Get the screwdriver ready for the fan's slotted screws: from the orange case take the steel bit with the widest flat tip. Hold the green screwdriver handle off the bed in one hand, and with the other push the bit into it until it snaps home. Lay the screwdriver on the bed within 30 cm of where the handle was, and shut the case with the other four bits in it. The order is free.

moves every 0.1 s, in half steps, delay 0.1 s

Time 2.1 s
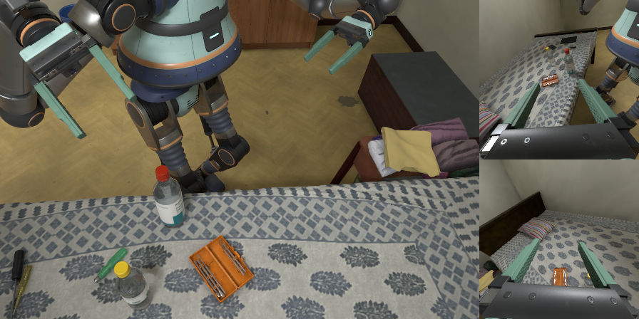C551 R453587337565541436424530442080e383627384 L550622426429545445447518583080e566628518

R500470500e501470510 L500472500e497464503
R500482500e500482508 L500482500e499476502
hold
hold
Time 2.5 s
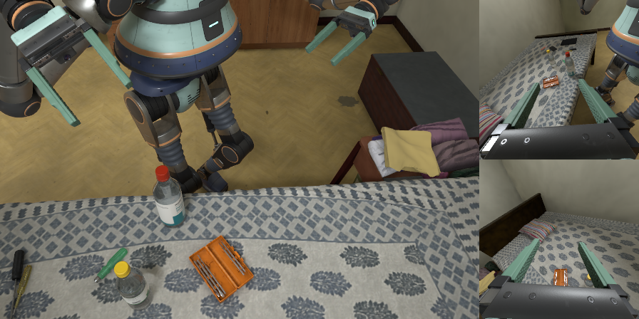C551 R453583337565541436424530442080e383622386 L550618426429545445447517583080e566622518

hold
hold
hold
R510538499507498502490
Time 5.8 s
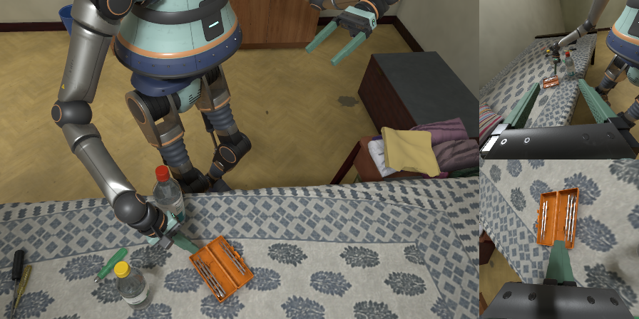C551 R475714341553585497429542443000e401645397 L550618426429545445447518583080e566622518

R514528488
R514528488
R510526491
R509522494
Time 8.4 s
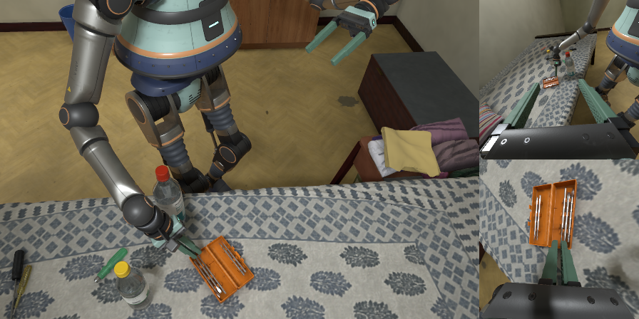C551 R475720341543590493425531442004e404646397 L550618426429545445447518583080e566622518

R502490500484498541504
R502488500482498544500
R502486500482498542503
R500488500485498539500
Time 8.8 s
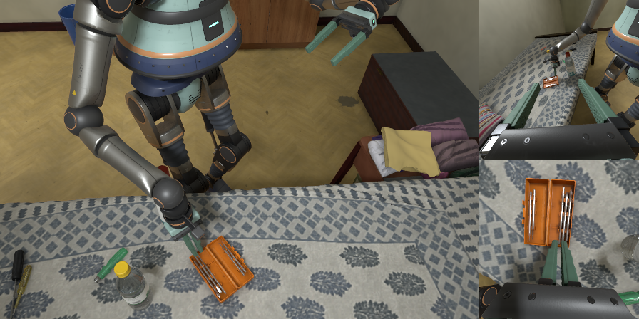C551 R476717341514597481421499439009e410646393 L550618426429545445447518583080e566622518

R500488498486500535500e538496478
R500494498491500521500e520494482
hold
R500500500
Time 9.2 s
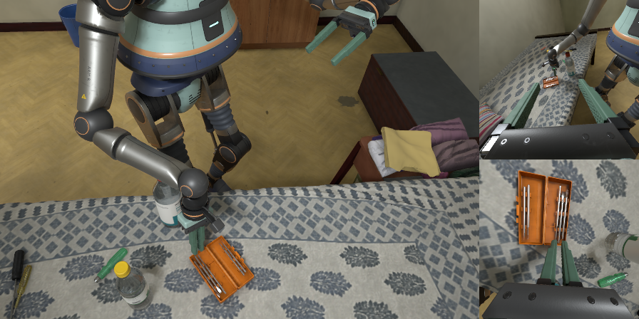C551 R476716341498597474423482439009e415646390 L550618426429545445447518583080e566622518

hold
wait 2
Re495492489
Re488478470
Re487466458
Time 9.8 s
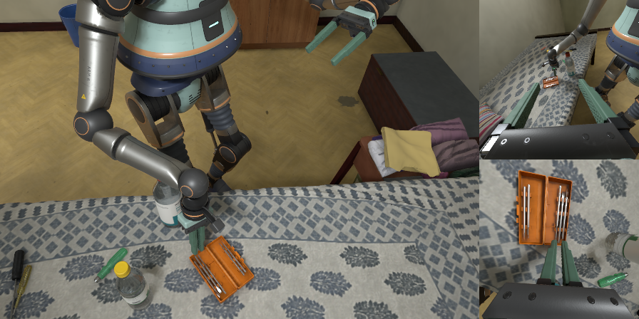C551 R476715341498597474423483439009e414643387 L550618426429545445447518583080e566622518

R500500502e491464457
Re494462458
Re498462461
Re501462463
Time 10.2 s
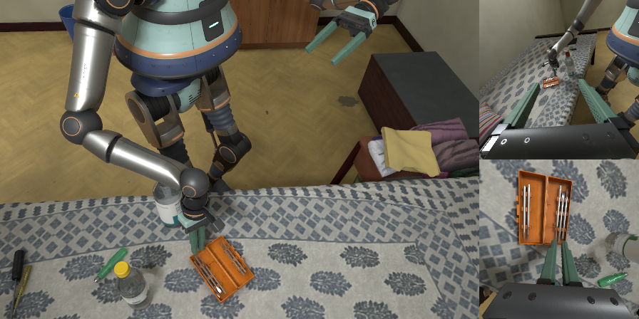C551 R476715341498597474423483439009e413635378 L550618426429545445447518583080e566622518

Re503464464
Re506464466
Re509464469
Re512464472
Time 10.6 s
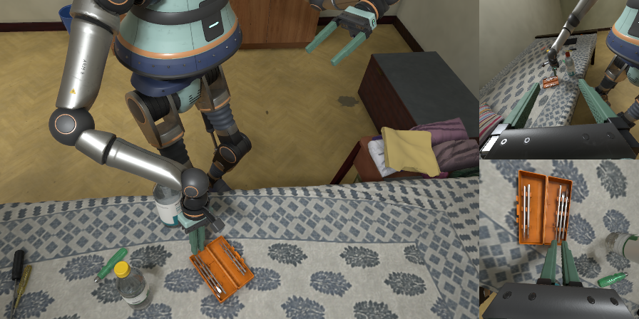C551 R476715341499597474422483439009e414628371 L550618426429545445447518583080e566622518

Re514466474
Re514468476
Re515468478
Re517468479
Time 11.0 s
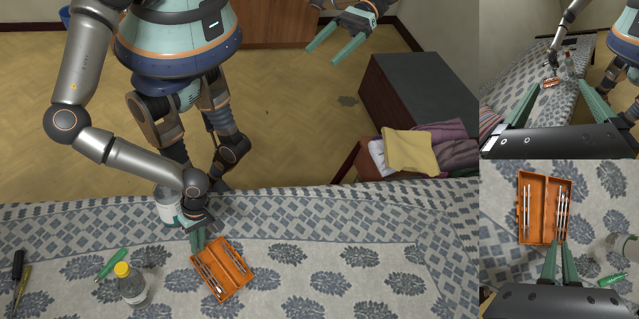C551 R476716341499597474422483439009e417620366 L550618426429545445447517583080e566622518

Re520468481
Re520470482
Re521472484
R498500500500500502500
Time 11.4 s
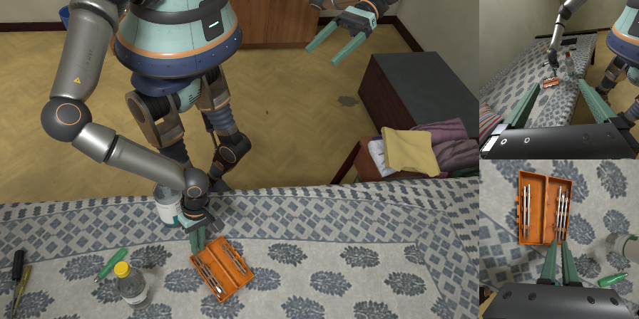C551 R476715341499597475422483439009e421614362 L550618426429545445447518583080e566622518

hold
hold
hold
R500512498495498495500
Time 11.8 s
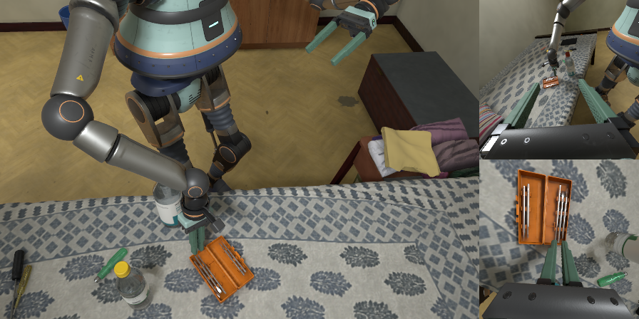C551 R476715341498597475422483439009e422613362 L550618426429545445447518583080e566622518

R497522497490496492500
R497526497488496493500
R499524496490498492500
R500524498494498493500
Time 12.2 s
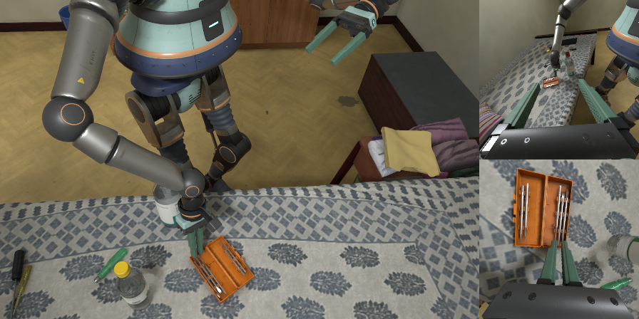C551 R475721340504594468423482439009e421616363 L550618426429545445447518583080e566622518

R500522500e509508502
R498518499
R497512497
R496512499
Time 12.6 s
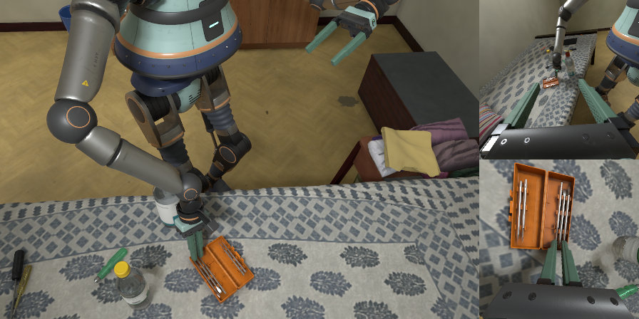C551 R475724340506594467423483438009e422617364 L550618426429545445447518583080e566622518

R498510499
R500508500
R500506500
hold
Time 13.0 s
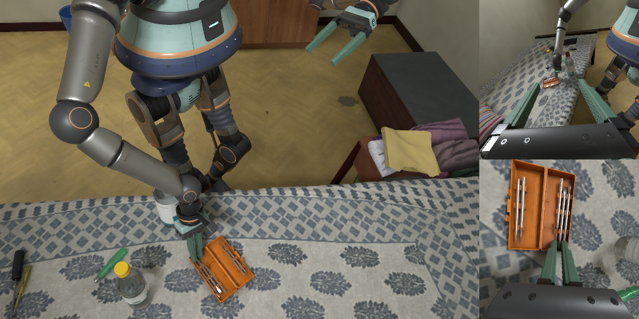C551 R475726340506594467423483438009e422618364 L550618426429545445447518583080e566622518

hold
R500504500500502500491
hold
hold
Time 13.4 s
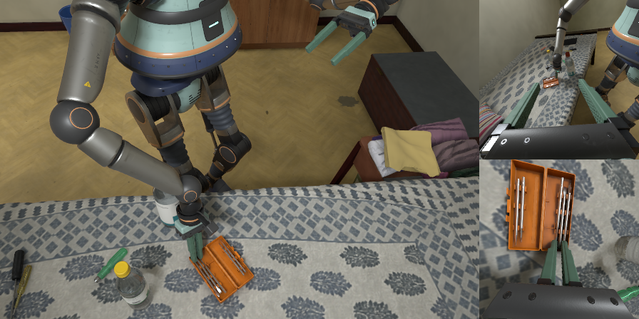C551 R475726340506594466423483439005e423619364 L550618426429545445447518583080e566622518

hold
R498498500
R498492500
R500482500
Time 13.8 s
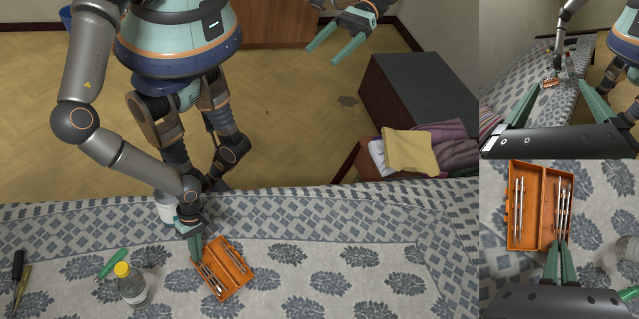C551 R475725340505594466423483439005e422618364 L550618426429545445447517583080e566622518

R502472500
R504464501500496500500
R507456502500492500500
R515450509498482500500
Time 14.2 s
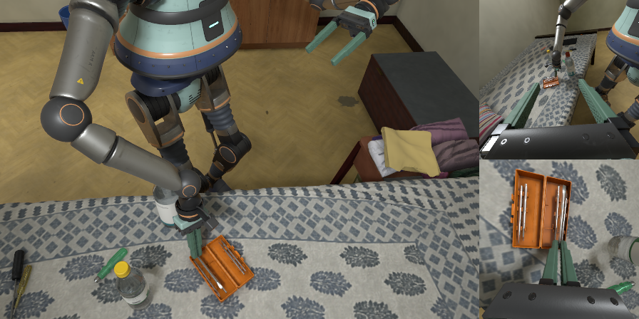C551 R476718340507594467424483437005e419614362 L550618426429545445447518583080e566622518

R524446513498472499500
R534444518498462499500 L495512487499500496492
R543442524497454497500 L484532463499498490500
R546442527495450497500 L475550442500498484486
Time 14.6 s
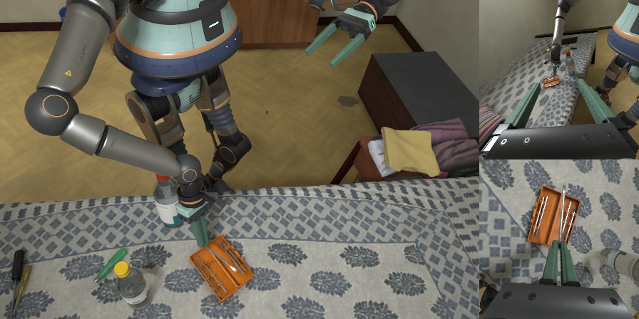C551 R483706344516593468444482419005e415608361 L549621423431547445447519582072e566623516

R547442529495448497500e496468491 L470560431501498479500
R547444529497448497500 L467564426501496479491
R549444529497448497500 L466566422500496477500
R547444529495448497500 L468568422500496477491
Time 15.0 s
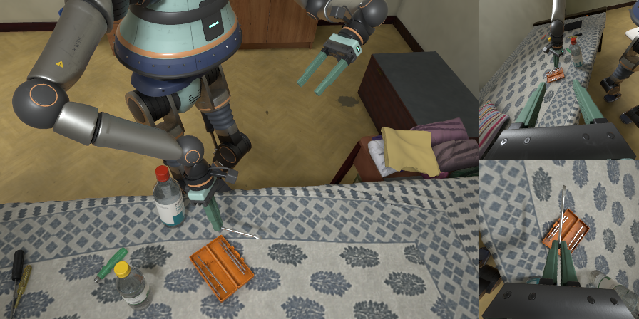C551 R493693351530592474478480405005e415602359 L542635407440557444449527582055e562626506

R547444531495448497500 L468566422498496478500
R547444531497448497500 L468566422498496478492
R545444530497448497500 L468564422500496477500
R543444530497448497500 L468564424500496477491
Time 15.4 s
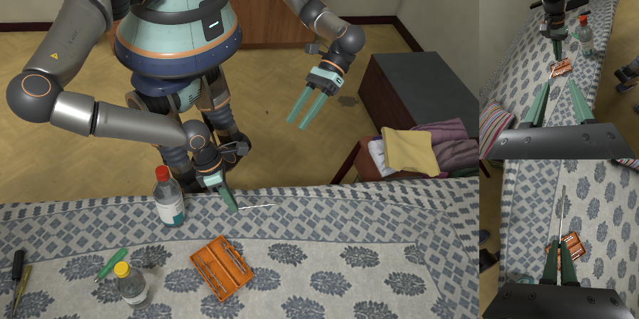C551 R504679358541590486520477405005e415597358 L534651387453567443453536581034e557628493

R540448529496452499500 L470560431499496480500
R536456526498458499500e517478494 L475552440500498484500
R528466520498468499500 L482540453500498485500
R517478510498480499500 L488524470499498490500
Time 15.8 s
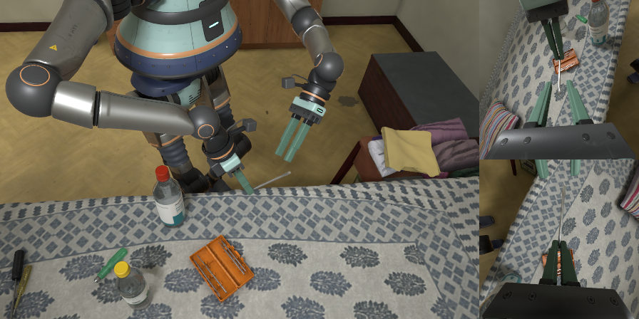C551 R511671363544590496544474414005e419593357 L529661376462572442457541580030e550628482

hold
R500498502
hold
hold
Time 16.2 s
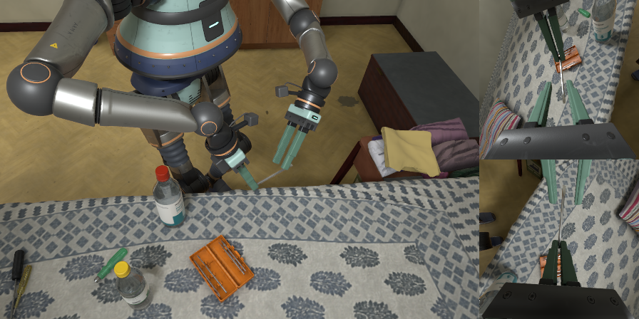C551 R512670363544590497547474415005e419593356 L528662375463573442457542580030e549628481

L500500500
hold
L497508497
L492518492
L487528489500500500497
L486530487
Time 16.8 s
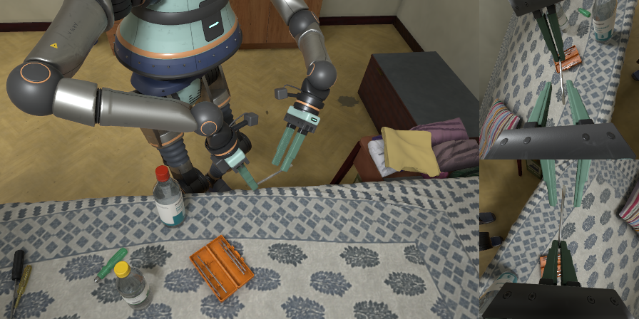C551 R512670363544590497546474415005e419593356 L527665374463573442457542580030e547629480

L486528485500500500491
L488524485
L490520486500500500496
L493516489
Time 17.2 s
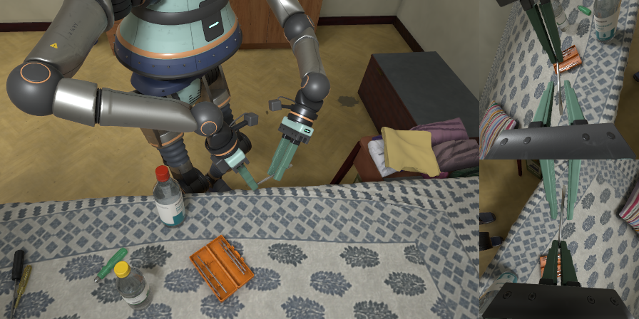C551 R512670363544590497546474415005e419593356 L524670371463573442457542580017e544630477

L494510493
hold
hold
L502498500500500500484
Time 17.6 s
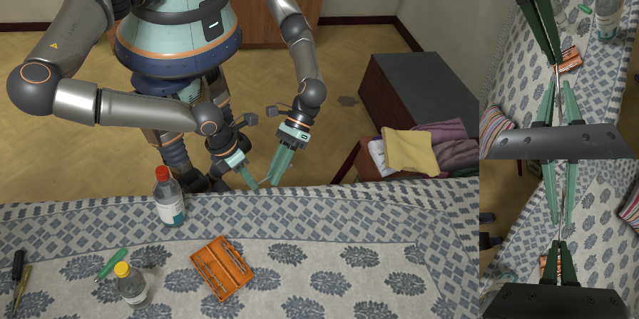C551 R512670363544590497546474415005e419593356 L524672369463573442457542580016e543630476

hold
hold
hold
hold
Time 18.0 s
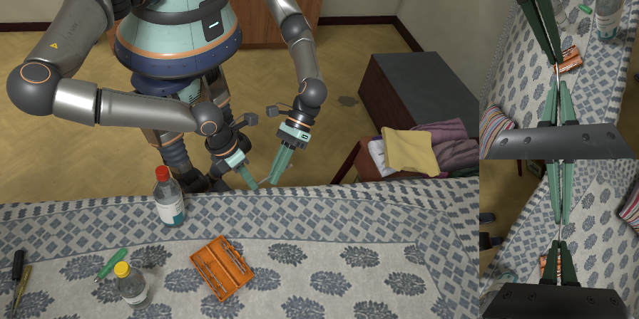C551 R512670363545589497546474415005e419593356 L524672369463573442457542580005e543630476

hold
R500502500500500500515
hold
hold
hold
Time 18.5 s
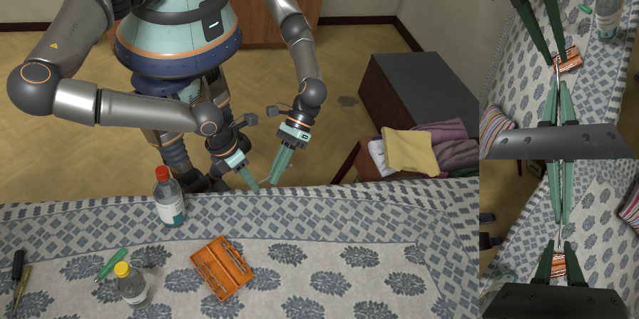C551 R512670363545589497546474415020e419593356 L524672369463573442457542580005e543629476

R493494498500500500511
R480486493
R464482487502508500508
R453482485501518498500
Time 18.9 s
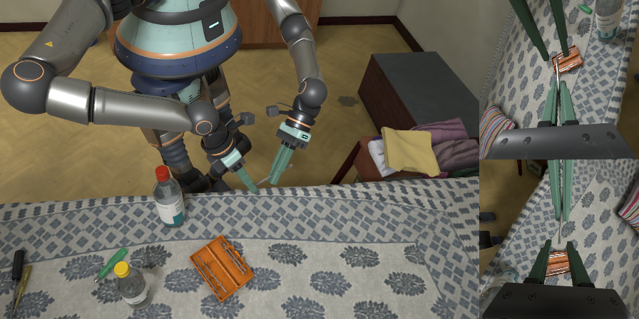C551 R507668362544589496544474414037e414592357 L524672369463573442457542580005e543629476

R446484481503530497503
R439488478505542497500
R430494477505552497504
R426498478505558497500
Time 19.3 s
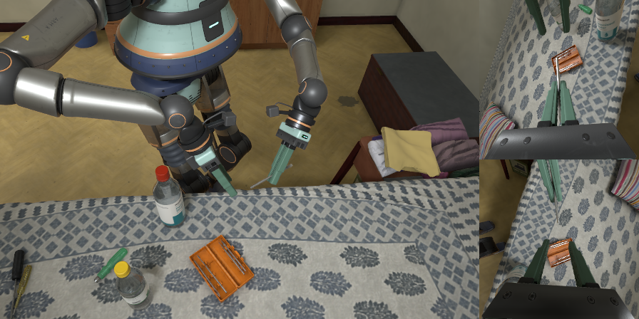C551 R494665358544589486517476404044e400590361 L524672369463573442457542580005e543629476

R426498478507562494503
R426498478507564494500
R424498476507564494503
R424500476507562496500
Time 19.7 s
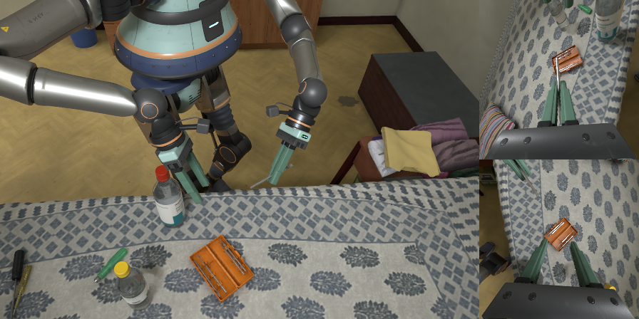C551 R478665353538588470470481406050e388588368 L524672369463573442457542580005e543629476

R424504478507562496500
R425506482507562496500
R424512484507562496500
R422518487505562495500
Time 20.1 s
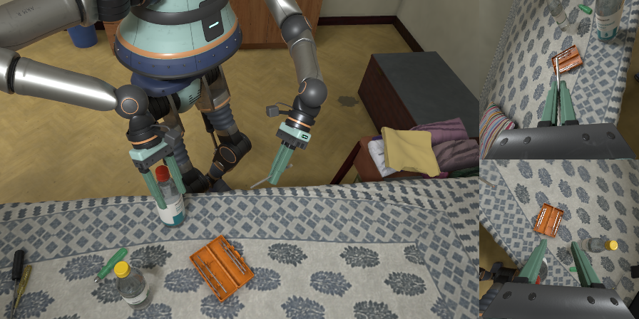C551 R461666349525588461431488428050e381585373 L524672369463573442457542580005e543629476

R422522487505564495500
R425524488507562496500
R425526488507562496500e484500517 Le498500500
R425528490507562494500
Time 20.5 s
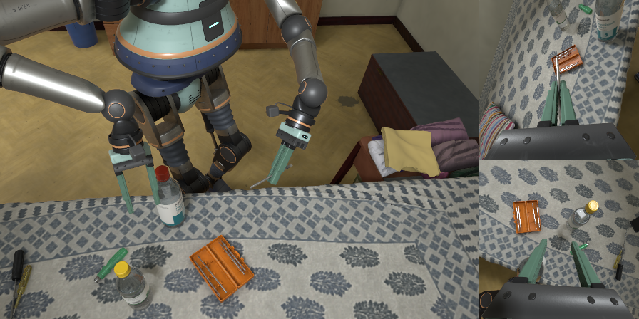C551 R444671346509590457406493467050e377584377 L524672369463573442457542580005e543629476

R431532489507562494500
R437538489507562496500
R445546485507564496500
R450554484507562496500
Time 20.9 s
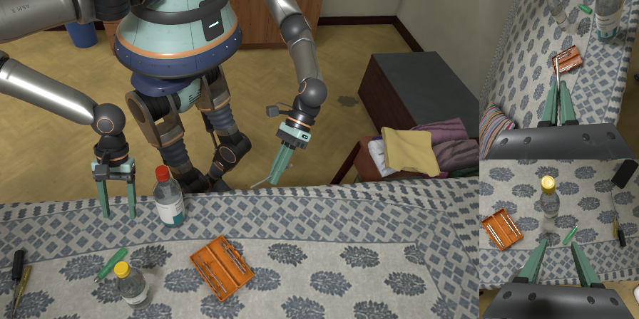C551 R430679344493592461401498513050e377584377 L524672369463573442457542580005e542630476

R457560484505558497500
R465564486505552497500
R475568492503540497500
R484572496501528498500
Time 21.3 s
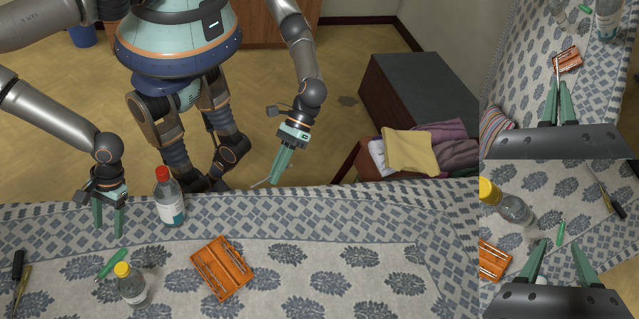C551 R422693341482593469413499549050e384588371 L524672369463573442457542580005e542629476

R494572500501516498500
R501570504
R503562505500502500500
R503548503
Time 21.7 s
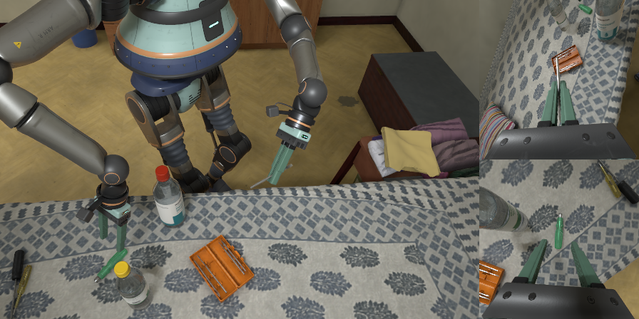C551 R422710341480594471417500556050e393594365 L524672369463573442457542580005e542629476

R500530502
R500514502
hold
hold
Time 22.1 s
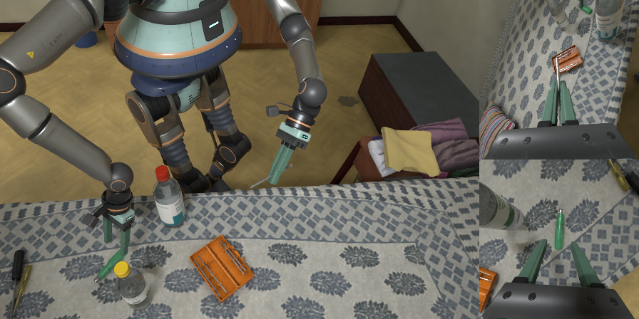C551 R422712341480594471417500556050e396596364 L524672369463573442457542580005e542629476

hold
R494516493500498500496
R491534488500496500492
R493542487500496500500
R496540491500498500496
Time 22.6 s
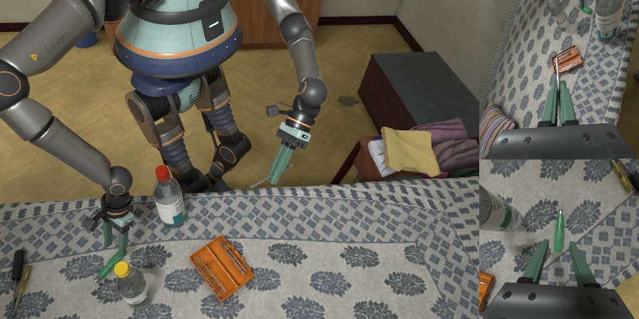C551 R421717340481594471416500554042e399600363 L524672369463573442457542580005e542629476

R497534495
R497528497
R499524496
R499520496
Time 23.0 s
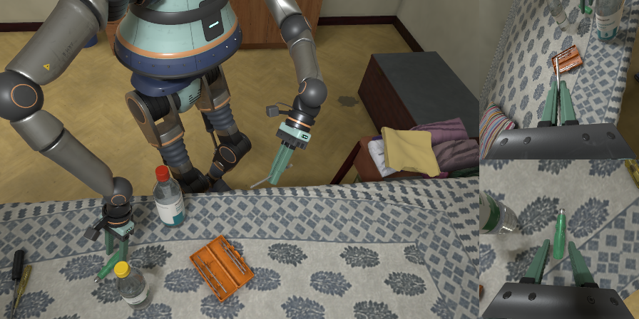C551 R420724338481594471416499554038e403604363 L524672369463573442457542580005e542629476

R500510498
hold
hold
R500500500500500500463
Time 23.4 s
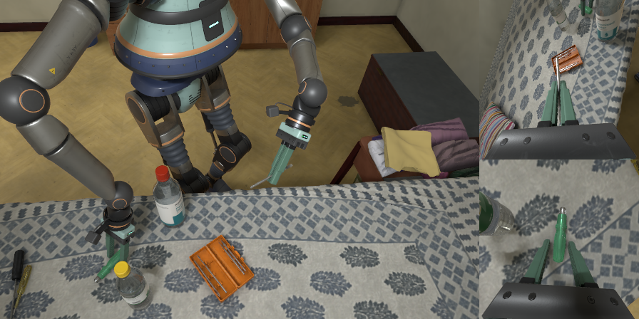C551 R420726338481594471416500554038e404605363 L524672369463573442457542580005e542629476

hold
hold
hold
hold
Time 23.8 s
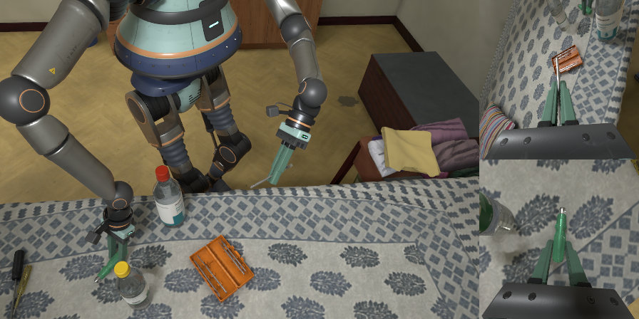C551 R420726338481594471416500554024e404605363 L524672369463573442457542580005e542629476

hold
R500472500
R500442500
R500424500 L498500500
R500418500500498500500
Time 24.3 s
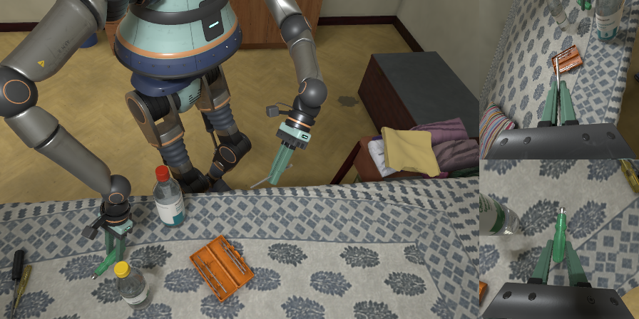C551 R420714338481594471416500554024e397598364 L524672369463573442457542580005e542630476

R502414500500496500500
R502416501500492500500
R509422504498480500500
R516430506496470501500
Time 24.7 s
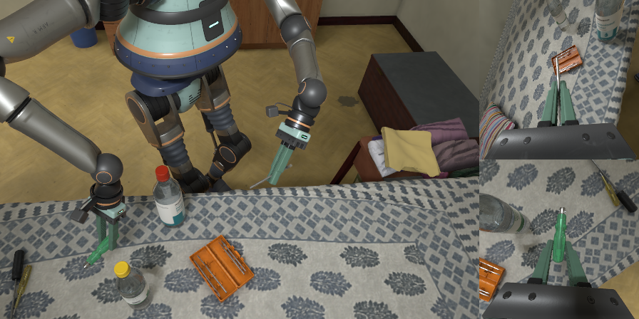C551 R421698339484594469412500547024e385589370 L524672369463573442457542580005e542630476

R525438510492458502500
R530442513490448502500
R533446516492442502500e463480532
R535448518492440502500e464484536 Le507496502
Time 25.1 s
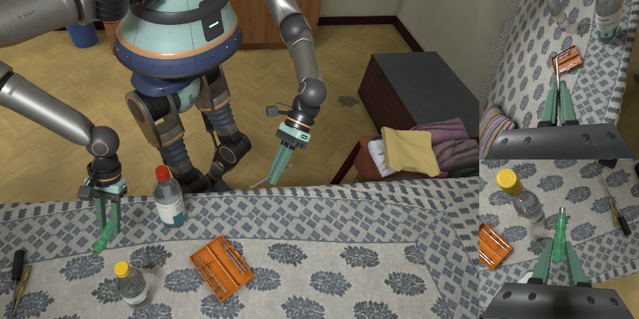C551 R427685341495591460401500512024e377583376 L524672369463573442457542580005e542630476

R539450517490440502500
R543454516490440502500
R547462513492438502500
R552468511492440502500
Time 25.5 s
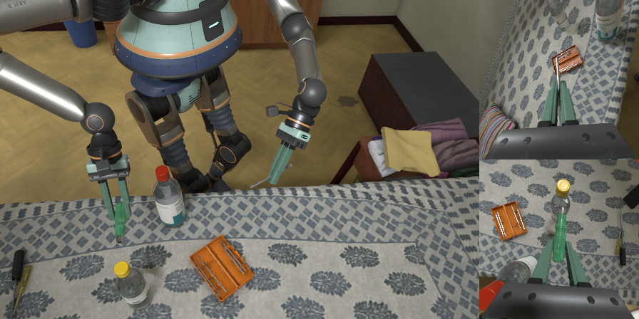C551 R436675345513588455406497467024e372580382 L524672369463573442457542580005e543629476

R561472511492438502500
R565478510491438504500
R567480512490440502500
R567480512492440502500
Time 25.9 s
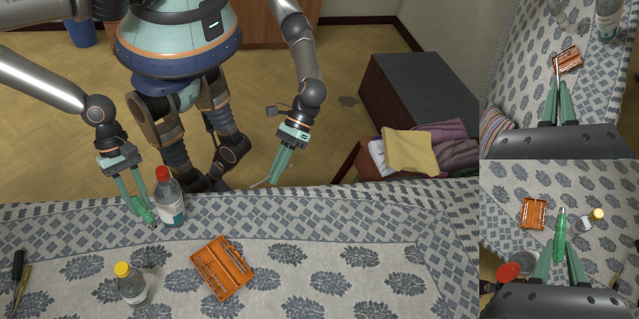C551 R450669347530586459430491429024e373579381 L524672369463573442457542580005e543629476

R565480512492438502500
R563482511490438502500
R562490507490438502500
R561500505492438502500
